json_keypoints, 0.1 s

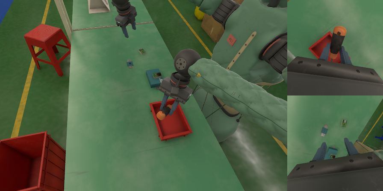R 702 -241 225, -22 -15 -96, -80 -54 27, 57. L 699 260 168, 31 21 -93, 56 -83 0, 32. Camera 918 559 718, -22 -57 -79, -94 33 2
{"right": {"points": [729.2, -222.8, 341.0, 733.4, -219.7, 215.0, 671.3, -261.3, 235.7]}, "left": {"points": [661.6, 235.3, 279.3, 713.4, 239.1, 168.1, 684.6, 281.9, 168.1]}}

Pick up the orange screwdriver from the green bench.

{"right": {"points": [726.8, -205.5, 343.8, 726.1, -205.3, 217.7, 659.3, -236.2, 241.9]}, "left": {"points": [644.3, 219.1, 279.9, 697.6, 220.6, 170.3, 679.7, 258.8, 170.3]}}
